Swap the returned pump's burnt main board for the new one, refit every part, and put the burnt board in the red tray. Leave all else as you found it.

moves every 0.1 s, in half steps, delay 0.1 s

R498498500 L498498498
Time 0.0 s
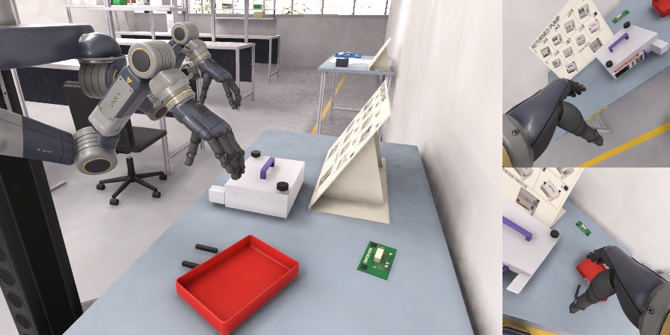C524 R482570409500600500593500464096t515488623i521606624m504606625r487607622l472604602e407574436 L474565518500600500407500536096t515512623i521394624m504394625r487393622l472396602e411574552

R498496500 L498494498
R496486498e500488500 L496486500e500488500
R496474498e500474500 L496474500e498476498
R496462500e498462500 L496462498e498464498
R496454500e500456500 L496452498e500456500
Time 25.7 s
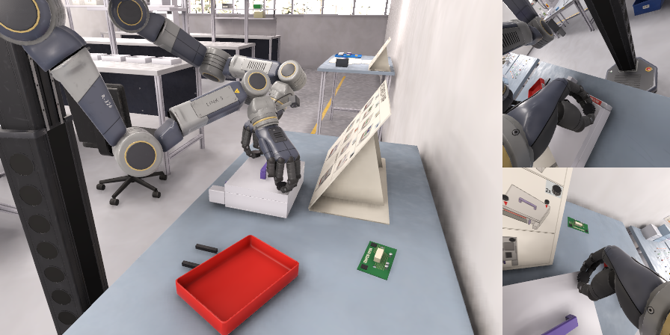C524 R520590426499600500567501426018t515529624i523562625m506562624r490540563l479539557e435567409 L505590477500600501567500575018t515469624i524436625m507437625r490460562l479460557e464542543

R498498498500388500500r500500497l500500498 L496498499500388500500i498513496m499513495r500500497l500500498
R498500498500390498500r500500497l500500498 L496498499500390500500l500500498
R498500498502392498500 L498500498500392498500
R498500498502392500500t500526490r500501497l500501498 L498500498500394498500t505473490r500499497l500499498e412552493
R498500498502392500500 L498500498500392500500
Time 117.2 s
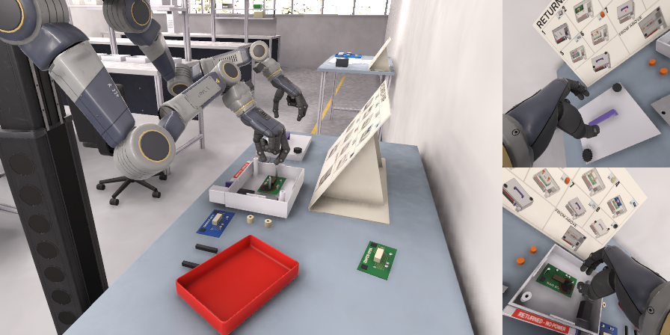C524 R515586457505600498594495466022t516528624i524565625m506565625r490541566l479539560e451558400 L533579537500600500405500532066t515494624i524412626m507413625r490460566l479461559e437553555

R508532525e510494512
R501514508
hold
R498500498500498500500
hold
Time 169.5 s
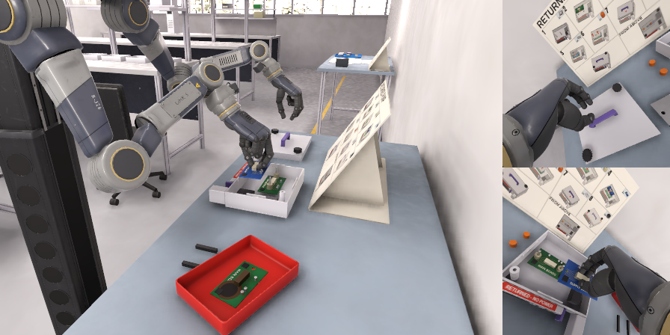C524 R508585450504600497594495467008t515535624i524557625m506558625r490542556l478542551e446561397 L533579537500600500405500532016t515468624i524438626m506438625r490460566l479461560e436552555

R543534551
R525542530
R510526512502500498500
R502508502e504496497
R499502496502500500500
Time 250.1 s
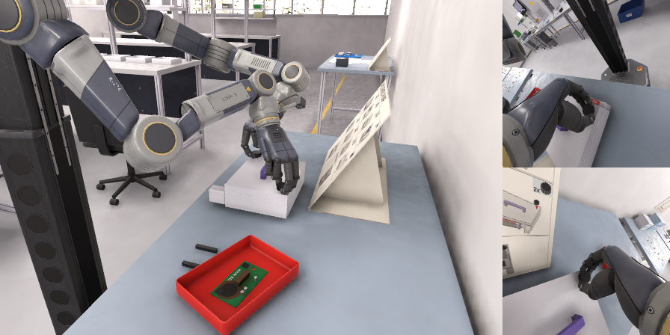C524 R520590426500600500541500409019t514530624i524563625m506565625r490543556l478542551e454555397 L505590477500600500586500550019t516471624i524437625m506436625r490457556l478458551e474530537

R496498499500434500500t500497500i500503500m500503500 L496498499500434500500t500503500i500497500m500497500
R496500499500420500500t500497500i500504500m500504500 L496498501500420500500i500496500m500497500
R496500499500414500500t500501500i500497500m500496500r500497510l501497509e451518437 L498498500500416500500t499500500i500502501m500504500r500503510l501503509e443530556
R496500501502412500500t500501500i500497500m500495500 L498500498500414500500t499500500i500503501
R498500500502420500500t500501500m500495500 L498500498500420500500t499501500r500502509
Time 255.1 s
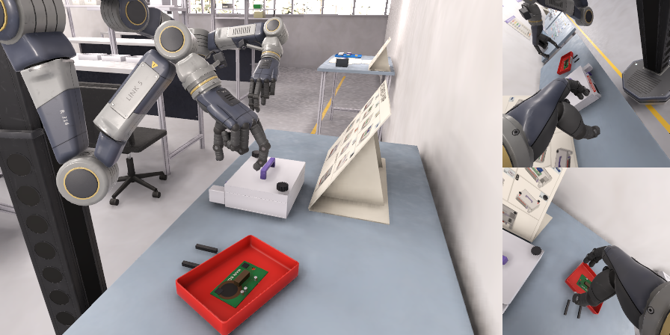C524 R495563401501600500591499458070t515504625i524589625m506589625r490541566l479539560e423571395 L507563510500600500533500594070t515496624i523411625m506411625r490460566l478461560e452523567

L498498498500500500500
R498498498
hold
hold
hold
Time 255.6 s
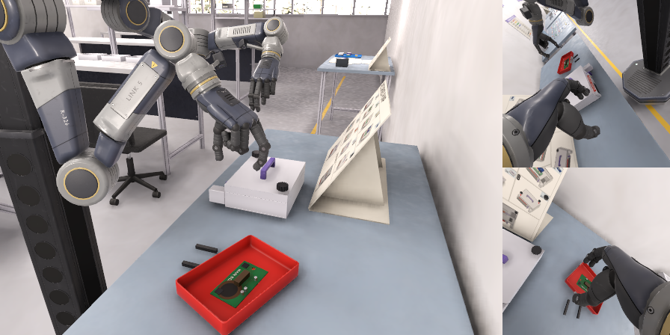C524 R495563401501600500591500458070t515504625i524589625m506589625r490541566l479539560e423571395 L507563510500600500533500594070t515496624i523411625m506411625r490460566l478461560e452523567

R498500498
hold
hold
hold
R497500496 L497498496
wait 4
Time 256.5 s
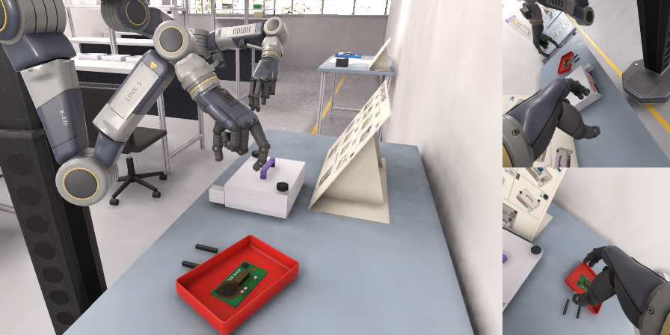C524 R495563401501600500591500458070t515504625i524589625m506589625r490541566l479539560e423571395 L507563510500600500533500594070t515496624i523411625m506411625r490460566l478461560e452523567

hold
hold
hold
hold
hold
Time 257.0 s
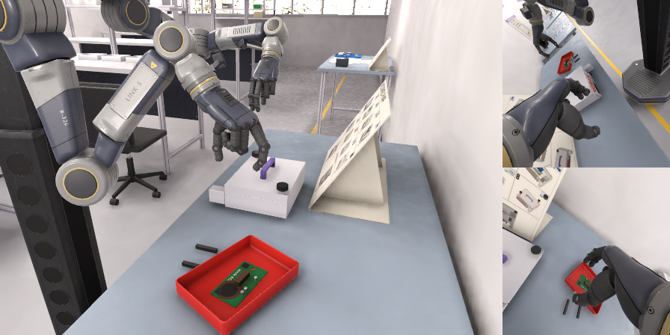C524 R495563401501600500591500458070t515504625i524589625m506589625r490541566l479539560e423571395 L507563510500600500533500594070t515496624i523411625m506411625r490460566l478461560e452523567

done
